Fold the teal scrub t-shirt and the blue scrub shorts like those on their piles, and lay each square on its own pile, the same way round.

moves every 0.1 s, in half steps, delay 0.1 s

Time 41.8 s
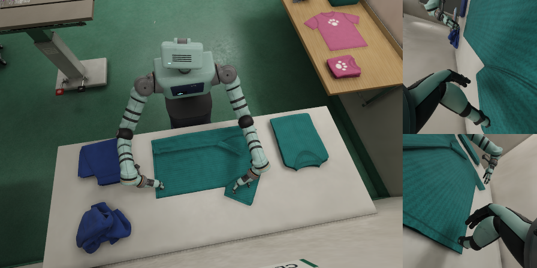C568 R436773276503598483600495491028t512519604i518560606m503560605e386752348 L554775274509586451595508532080t513507604i518414605m503414605e564756370

hold
hold
hold
Li500499500m500501500
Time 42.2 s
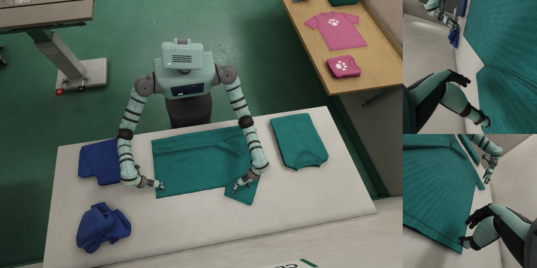C568 R436773276503598483600495491028t512519604i518560606m503560605e386752348 L554775274509586450595508532080t513507604i518414605m503414605e564756370

R500498500500506500500i500501500m500501500 L500498500502496502500t500493500i500504500m500506500
R500496500502512498500 L502496498503492504500t500488500i500510500m500512500
R500496500502518498500 L502494496507488505500t500488500m500512500
R500498498504522498500 L502496496509486507500t500489500i500505499m500512500
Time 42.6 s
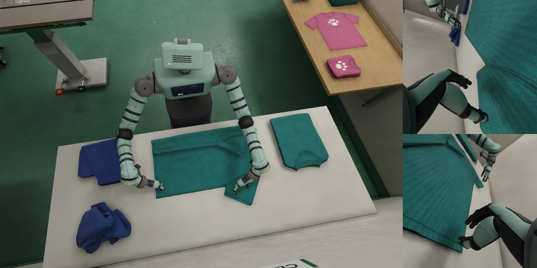C568 R436773276503599484599495485029t512519604i518560606m503561605e386752348 L555775274509588453593509536063t513498605i518422607m503423605e564756370

R498498496504526498500 L503496494509482507500t500488500i500506499m500512500
R498498496504528498500 L505498493509480507500t500488500i500510500m500512500
R498500498504528498500 L505498493511480509500t500496500i500510500m500505500
R500500498504528498500 L503496492511480509500t500497500i500510500m500504500
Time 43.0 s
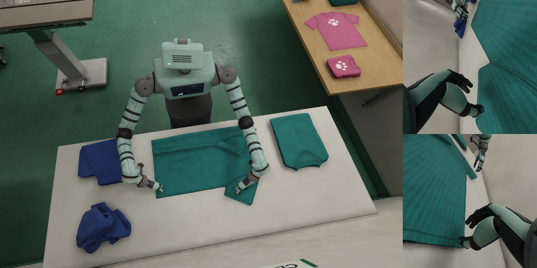C568 R436773275501599487594494465029t512519604i518561606m503561605e384753349 L556775272510592461586511549038t513485605i518431606m503437605e564754368

R500500496504528497500 L503498492511480507500t500497500i500506500
R498500496504528497500 L505500495511480509500t500496499i500503499
R498502496504530498500 L505498495509480509500t501485497i500509498m500506499
R500502496504530498500 L503498494509482509500t500499500i500501500m500501500
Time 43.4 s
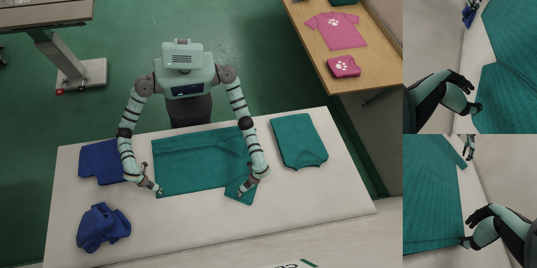C568 R435774273500600490583494445029t512519604i518561606m503561605e384754350 L556776270508595471577512563030t513482604i518439605m503439605e563751366

R500502496504528498500 L505500495511482509500m500499500
R500502496504528498500 L505500493511480507500
R500502496504528497500 L503500492511480507500
R500502496504528497500 L503500494511480509500t500502500
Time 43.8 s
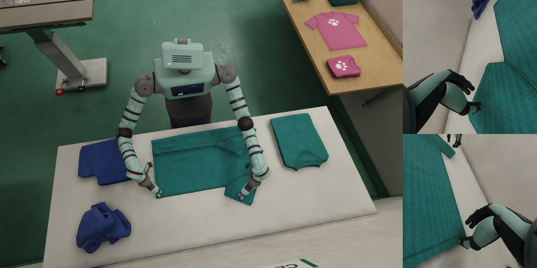C568 R435775272500600494569496428029t512519604i518561606m503561605e384754351 L557777268505598481566511575028t513481604i518440605m503440605e561747364

R500504496504528498500 L504502497511478507500
R500506496504528500500e517510496 L505502495509476505500
R500508496502528500500 L503504494509474505500
R500510496502526500500 L503508494512474503500
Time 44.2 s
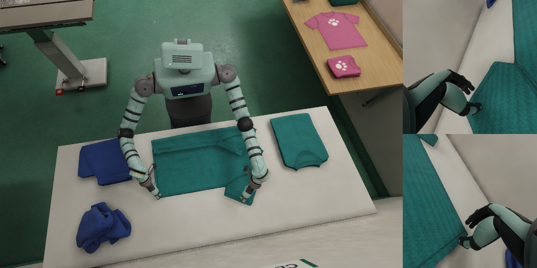C568 R435777271500600498551498414029t512519604i518561606m503561605e385756351 L558778266502599490551508586030t513482604i518440605m503439605e560744361

R500510496502524500500 L502508496512476503500
R500510498502522500500 L500508498510480503500
R502508498502518500500 L500504498506484503500
R502506500502512500500 L502504502504488500500
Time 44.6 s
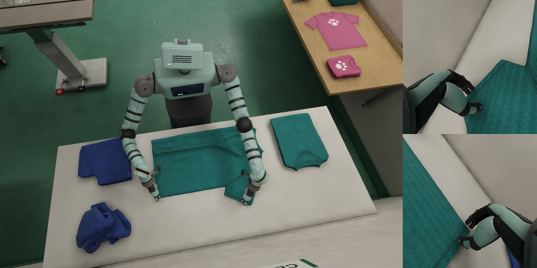C568 R435781269500600499535499406029t512519604i518561606m503561605e387757351 L558781264500600498535501594030t513482604i518440605m503439605e558740359

R500502500 L500500504502492500500
R500498502
hold
hold
hold
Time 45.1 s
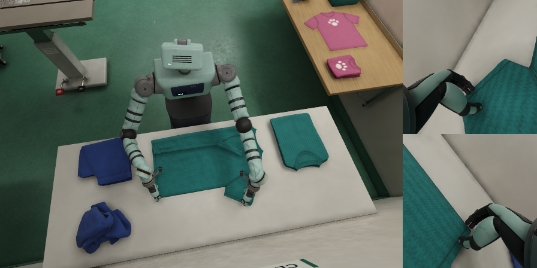C568 R436782269500600500532500405029t512519604i518561606m503561605e388758350 L559782264500600500530500595030t513482604i518440605m503439605e557739358

hold
hold
L499494508
hold
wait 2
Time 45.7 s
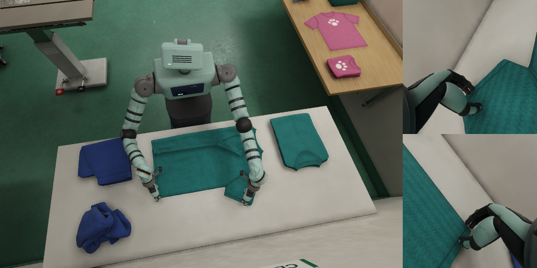C568 R436781269500600500532500405029t512519604i518561606m503561605e388758350 L559781264500600500531500595030t513482604i518440605m503439605e557740359

R500500502 L500500504
R500502502 L500502504
R500504502 L499504506
R500506502 L499508506
R502508504 L499510506
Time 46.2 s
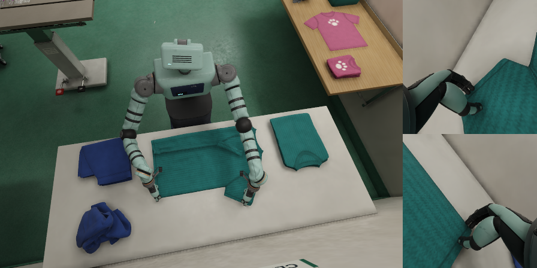C568 R435783269500600500532500405029t512519604i518561606m503561605e389758351 L559783264500600500531500595030t513482604i518440605m503439605e557740358

R502508504 L499508506
R500506502 L499504506
R500504502 L499502506
Rt500499501
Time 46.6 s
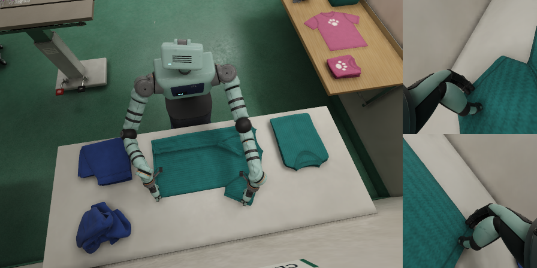C568 R436785269500600500532500405029t512519604i518561606m503561605e389759351 L559785264500600500531500595030t513482604i518440605m503439605e556740358

hold
L500502504
Rt501498500
Li500499500
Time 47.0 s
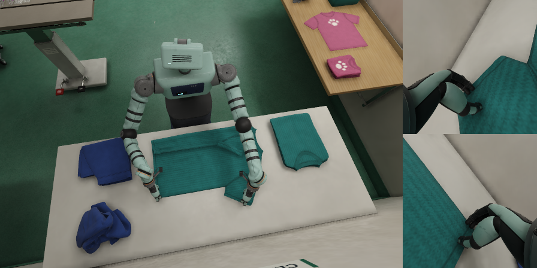C568 R436785269500600500532500405029t512519605i518561606m503561605e389759351 L559785264500600499531500595030t512482604i518440605m503439605e556740358

Rt501502500i500498500m500498500 Lt500498500i500502500m500501500
Rt500505500i500494500m500495500 L499502506t500495500i500505500m500505500
R500502504m500495500 L499502508
Rt500505500i500494500m500495500 L501502508t500495500i500505500m500505500
R500502504t500505500i500494500m500495500 Lt501495500i500505500m500505500
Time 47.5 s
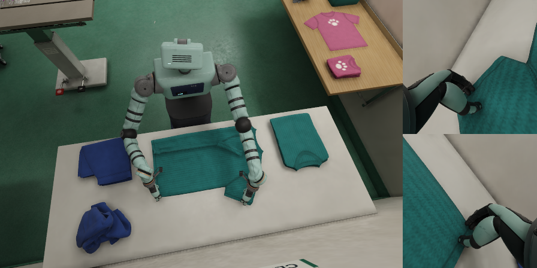C568 R435785269500600500532500405023t512522605i518556606m503557605e389759351 L558785265500600499531500595024t512480604i518443605m503443605e556740358

R500502504i500494500m500495500 L501502506i500505500m500505500
R498502504t500505500i500494500m500495500 L501502508t500495500i500506500m500505500
R498502504t500506500i500493500m500495500 L501502508t500495500i500506500m500505500
R499502506t500506500i500493500m500495500 L501502508t500495500i500506500m500505500
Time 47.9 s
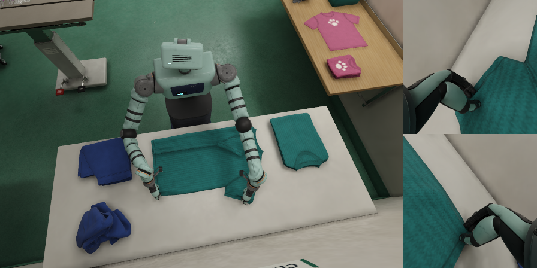C568 R435785270500600500532500405013t512525605i518550606m503551605e388759352 L559785265500600499531500595014t513476605i518449606m503449605e557741359

Rt500506500i500493499m500495500 Lt500495500i500506500m500505500
R500502504t501507500i500492498m500495500 L501502506t500494500i500506500m500505500
R500502504t501507499m500494500 L501504506t500494500i500506499m500505500
R500502504t501503499m500494500 L501504506t500493499i500507498m500505500
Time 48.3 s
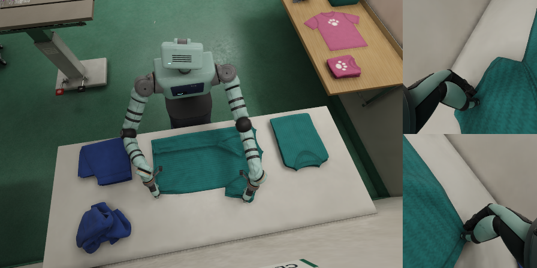C568 R435785271500600500532500405002t512530605i518544606m503546606e388760352 L559785266500600499531500595004t512471605i518455606m503454605e557743360

Ri500498499m500493499 L501504506t500497499m500505500
Rt501516495i499490496m500495497 Lt500496499i500504499
Rt504532486i497481491m501492494 Lt502482494i498510496m501505497
Rt506544474i496474484m502488491 Lt504468485i497519490m501509494
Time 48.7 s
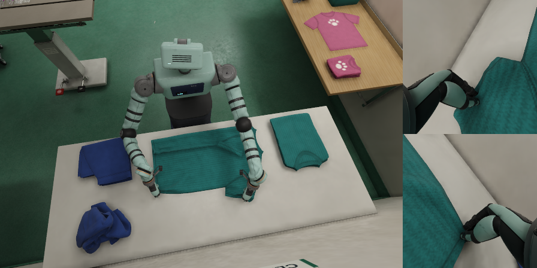C568 R435785271500600500532500405000t512529606i518542605m503541606e388760352 L559785266500600499531501595000t512471605i518458606m503458606e558743360

R500502502t506544473i495473484m502487492 Lt507457473i496528483m501513491
Ri496473483
Lt507458474
hold
Ri496471482
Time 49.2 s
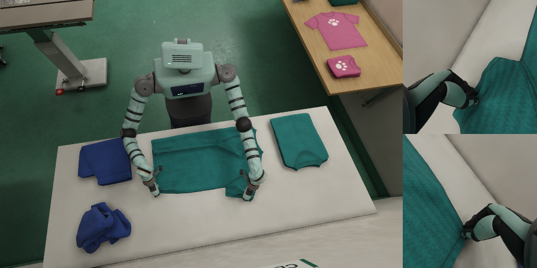C568 R435785271500600500532500405000t513533605i518543606m503540604e388760352 L559785266500600500531500595000t512469605i518458605m504459605e558743360

R500498502498502500500 L499498506
R499494506 L499490512498498500500
R499488510496500500500 L498478518496496500500
R498484514494500499500 L497470524494494499500
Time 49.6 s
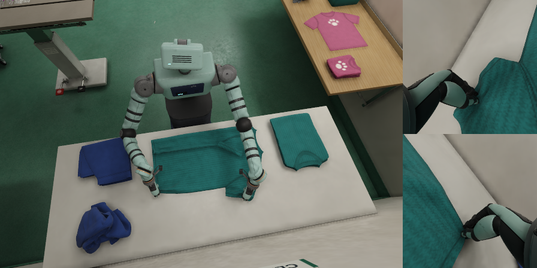C568 R435784271500600499531499405000t513533605i518543606m503540604e387760353 L559784267501600499529501596000t512469605i518458605m504459605e559746361

R496480516492500499500 L494464530494492499500
R498480516492500499500 L494462534494492501500
R498484516494500499500 L496464534496492502500
R498486514494500499500 L496468534496492500500
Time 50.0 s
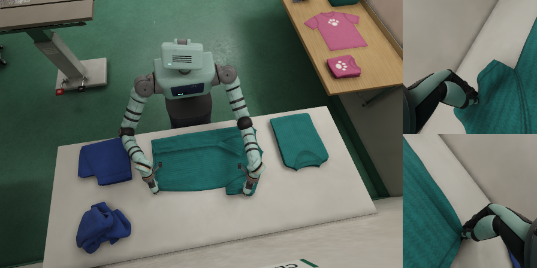C568 R434781275501600493531493405000t513533605i518543606m503540604e384761356 L558775274501600494523506597000t512469605i518458605m504459605e563755369

R498486514494500499500 L494468534496492500500
R496488516492500497500 L492466535496492502500
R496488516492500497500 L491466537494490501500
R498488514494500499500 L493468537494490499500
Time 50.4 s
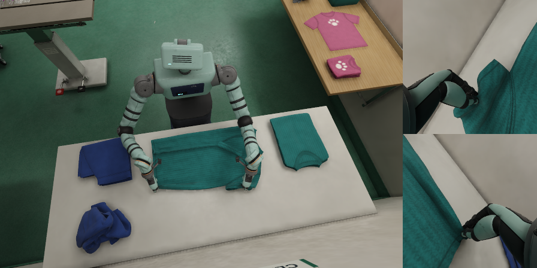C568 R434779277502599488531488406000t513533605i518543606m503540604e381762358 L556770281501600490517509598000t512469605i518458605m504459605e564759372

R498488514494500499500 L494468536496492500500
R498488514492500499500 L494468536496492500500
R498488516492500499500 L494468536496492500500
R498488516494500499500 L492466535498494502500
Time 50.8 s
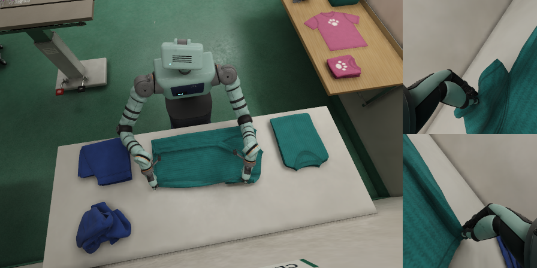C568 R433776280503598483531483406000t513533605i518543606m503540604e379763361 L555763288503599486510514599000t512469605i518458605m504459605e565763376

R498488514494500499500 L492468535498494502500
R498488514494500499500 L494468536496494502500
R498486516494500499500 L494466536496494502500
R496486516492500499500 L494466536498492500500
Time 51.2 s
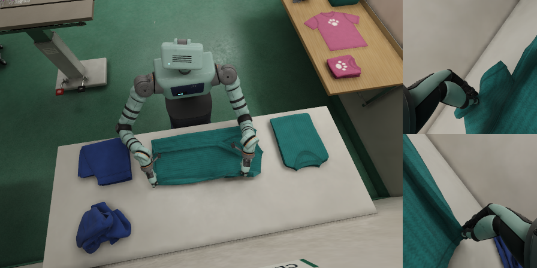C568 R433774282504598478531478407000t513533605i518543606m503540604e377764363 L553756296503598483505517598000t512469605i518458605m504459605e565765379

R496488514492500499500 L494468536498492500500e490502499
R498490514494500497500 L494468536498494502500
R498490514494500497500 L494470534498494502500
R498488514494500499500 L494472530498494500500
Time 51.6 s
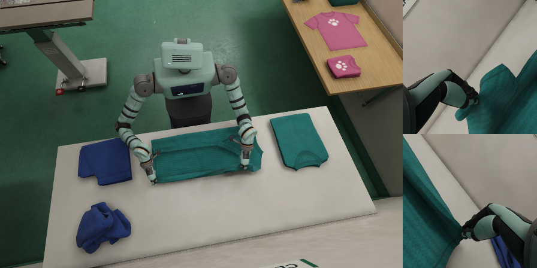C568 R432772285505596473530473409000t513533605i518542606m503540604e375765367 L552749303503598481500519598000t512469605i518458605m504459605e564766379

R499490512496500500500 L495476526498496500500
R499492508496500500500 L496480520498498500500
L499488512500498500500
L499494506
